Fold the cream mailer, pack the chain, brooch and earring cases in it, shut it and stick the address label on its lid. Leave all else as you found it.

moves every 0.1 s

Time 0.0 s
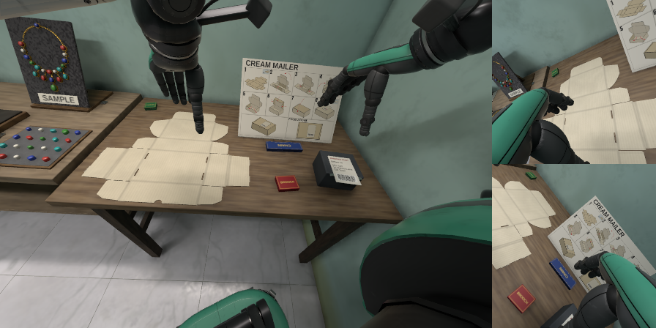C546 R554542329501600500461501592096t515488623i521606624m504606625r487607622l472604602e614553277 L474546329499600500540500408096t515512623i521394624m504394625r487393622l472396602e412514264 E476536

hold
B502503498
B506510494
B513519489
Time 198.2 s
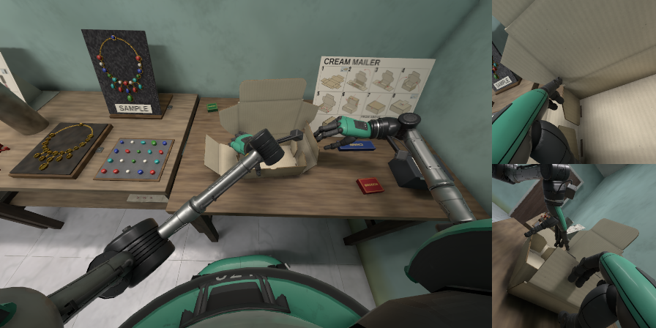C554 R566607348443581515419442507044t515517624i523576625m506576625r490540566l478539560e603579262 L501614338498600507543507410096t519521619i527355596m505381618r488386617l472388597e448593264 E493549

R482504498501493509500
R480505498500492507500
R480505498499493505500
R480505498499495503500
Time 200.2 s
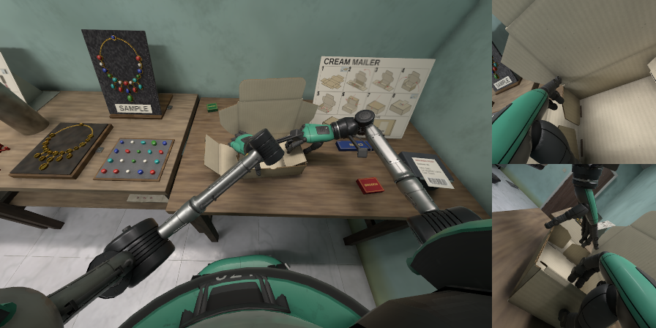C554 R546618349461591510408461494039t516519624i524574625m506574624r490540563l479539557e596582268 L501614339498600507543507410096t519521619i527354595m505381618r488386617l472388597e448593264 E493549

R494508504505502485500t498502500i500499500m500499500r500500497l500500498 Li500508509
R494507503505502484500t499501500i500501500m500501500r500501498l500501498e509494499
R494506502504501484500t499501500i500501500 Li500499499
R495504502504500484500t499501500m500502500r500501500l500500501 Li500495494
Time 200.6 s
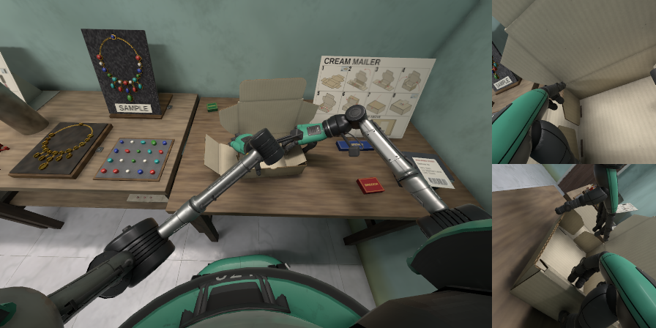C554 R544620350483597517401484493043t515517624i524575625m506574624r490541561l479540555e599580268 L501613339497600507543507410096t519521619i526362603m505382618r488386617l472388597e448593264 E493549

R495504502504500484500t499501500i500501501m500501501r500500501 Li500494494
R496503503503501488500r500500502l500500502
Rt500501500
R499501502500500499500r500500502
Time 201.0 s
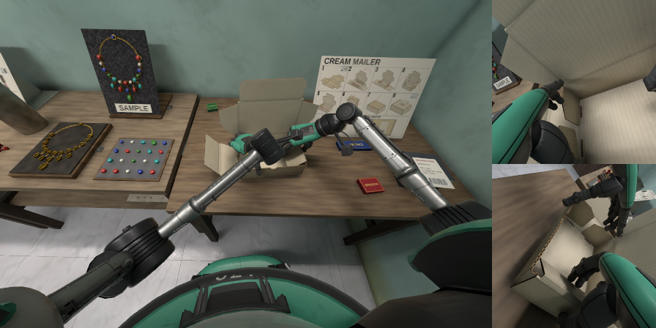C554 R544621350497598521400498494046t515516624i524577626m506576625r490541563l478540557e600578269 L501613339498600507543507410096t520521620i526359600m505382618r488386617l472388597e448593264 E493549

Rt499502500l501499501
hold
Rt499506499i499497499m500498499
R500502502500499500500t499511499i499495499m500496499r500500499l500501499
R500502502500499499500t500514498i499494499m500494499r500500497l500500497
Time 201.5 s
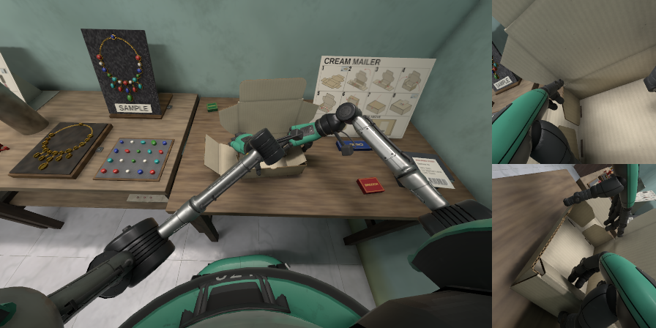C554 R544621350497598521400498493042t515517624i523575625m506574625r490541563l479540557e600578269 L501613339498600507543507410096t520521619i526359600m505382618r488386617l472388597e448593264 E493549

R501501502500500497500l500500498
R501500502500500496500t500514498i500494499m500495499r499500497l501501498
R500500502501500496500t499513498i500495499m500495499r499500497l501501498
R501499502501500496500i500495499l500501498
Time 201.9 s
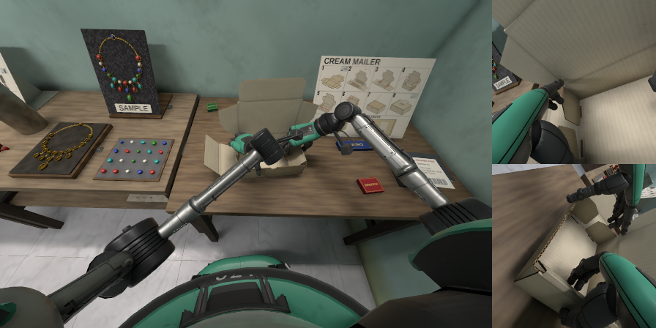C554 R545621351503598522400504493032t516522624i523570624m507569624r490541559l479540554e600578270 L501613338497600507543507410096t519521619i526359600m505382618r488386617l472388597e448593264 E493549

R501499501500500496500t499512497i500495499m500496499r500501497l500500498
R501499501500500496500t499512498m500496499l500501498
R501500501500499496500i500496500m500496499
R502500501501499496500i500495500m500496499r500501499l500501499
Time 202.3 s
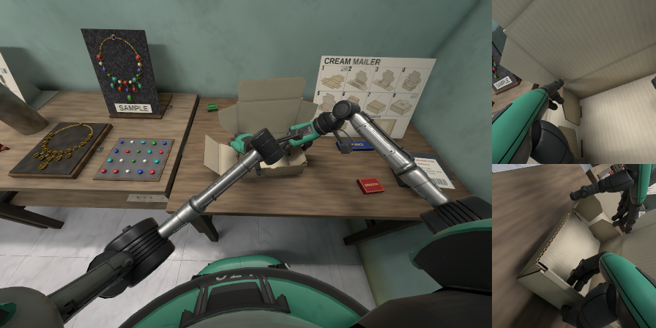C554 R546621351508597522401510493027t515526624i524569625m507568624r490542557l478541552e601577270 L501613338498600507543507410096t519521619i526359600m505382618r488386617l472388597e448593264 E493549

R502500501501500496500t499510498m499495499
R502500501500500496500i499493499m499494499r500501499
R503499501500500496500t499509498m500493499
R503500502501500495500i499493499
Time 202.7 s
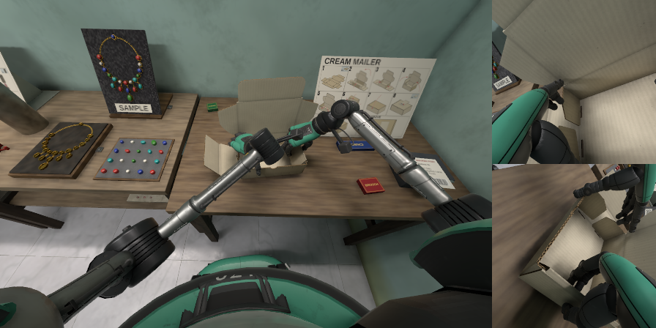C554 R547621351513596523401515493023t515530624i523568625m506567625r490543556l478542551e601576271 L501613338498600507543507410096t520521619i526359600m505382618r488386617l472388597e448593264 E493549

R504500501501500495500i499493498m500493498
R504500501i499492498
hold
R503501500499501499500
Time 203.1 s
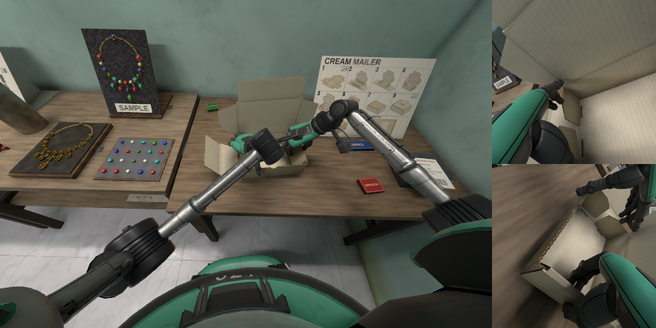C554 R548620351516596524402518493022t515531623i523567625m506567625r490543556l478542551e601576271 L501613338498600507543507410096t520521619i526359600m505382618r488386617l472388597e448593264 E493549

R503501498499502499500
R502501495500503499500
R502500493500504499500
R501500493500504499500i500493498
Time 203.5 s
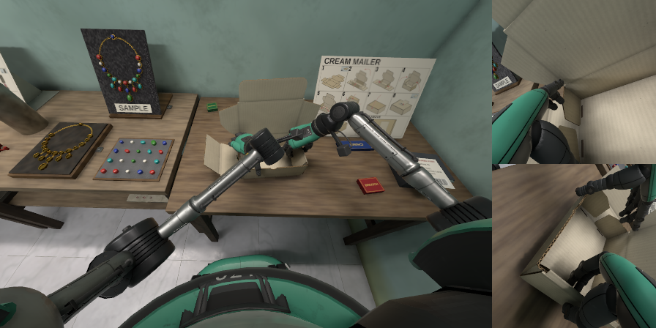C554 R548620348518595524402519498021t514530624i523566625m506566625r490543556l478542551e602575269 L501613338498600507542507410096t518522619i526359600m506382618r488386617l472388597e448593264 E493549

R501501494499503500500
R500501495499502500500t501508498
hold
hold
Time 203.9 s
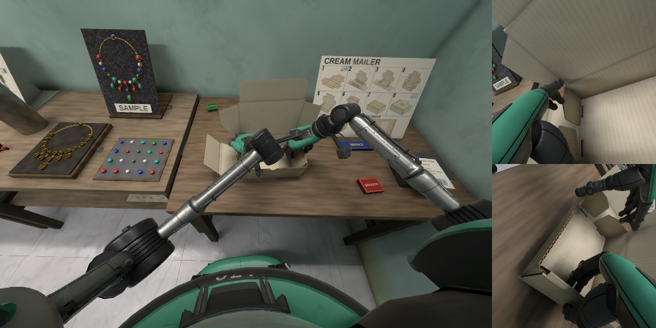C554 R548620347519596523402519500021t513529624i523565625m506565625r490543556l478542551e604575268 L501613338498600507542507409096t517523619i526359600m506382618r488386617l472388597e448593264 E493549

Rt503510498i499494499m500493498
hold
Rt504520494i499489497m500489496r500500501
Rt505533486i498482494m499483493l501500501
Rt506537482i498481492m499481491
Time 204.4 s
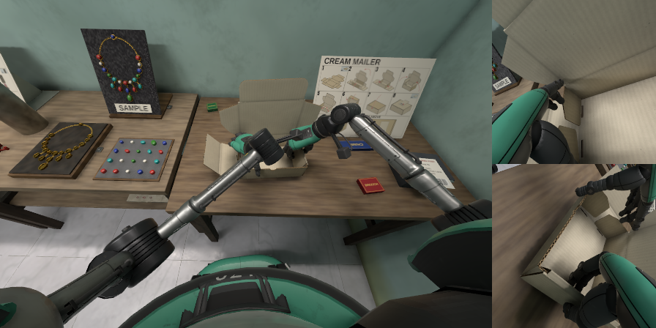C554 R548620347519596523402519500015t513532623i523562624m506562624r490543557l478542552e604575268 L501613338498600507542507409096t517523619i526359600m506382618r488386617l472388597e447593264 E493549

Rt507538482i497481493m499481491r500500499l500500499
Ri497482493l500500499
hold
Rt507536482
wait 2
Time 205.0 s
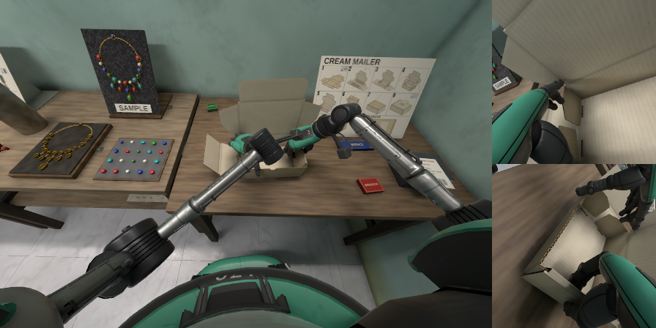C554 R548620347519596523402519500013t513533623i522560624m508561624r490542556l478542551e604575268 L501613338498600507542507409096t516523619i526359600m506382618r488386617l472388597e447593264 E493549

L500504498497499499500e497497504
L500497497498499500500e493494508
L500485495499499500500e496494509
L501474493500500499500t501498501e500495507
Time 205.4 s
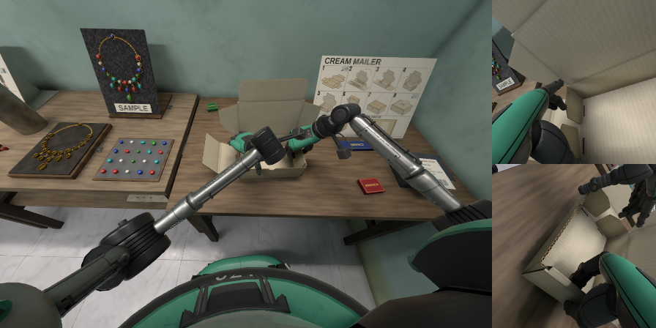C554 R548621346519596523402519500012t514534623i522560624m508561624r490542556l478542551e604575267 L501611337497600507542507410096t520519620i526359600m505395622r488386617l472388597e445591266 E493549

L504469492502505500500i500499498
L507471492505510500500i500498497
L505483495504508500500i501496495
Li501495494
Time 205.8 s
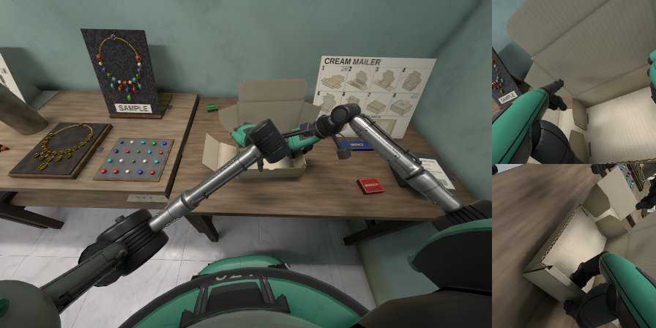C554 R548621346519596523402519500011t514534623i522560624m508561624r490542556l478542551e604575267 L503600334498599512533512406096t520518621i526358599m505396623r488386617l472388597e444590268 E493549

hold
R500500500500500500500t507534483m497482491r499501500 L500500500500500500500
R500499499 L504497498503506500500i500500499
R500499498 L509494497508515501500
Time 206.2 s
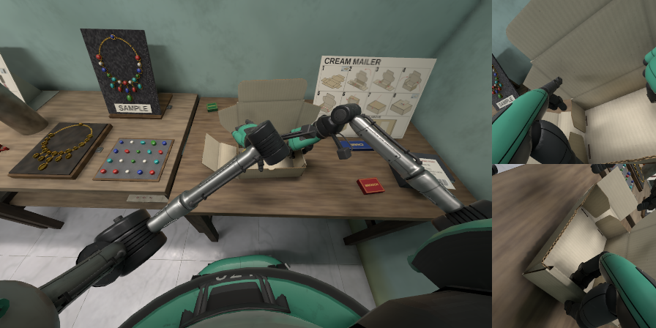C554 R548620346518596523402519500011t513534623i522560624m504560624r490543556l478542551e604575267 L505599334499599516527515405096t520518621i527356597m505396623r488386617l472388597e443590267 E493549

R500499498 L511494496510520501500i500499499
L512494496511521500500i500497496
L513495496511522500500
L513496497512522501500i500499499
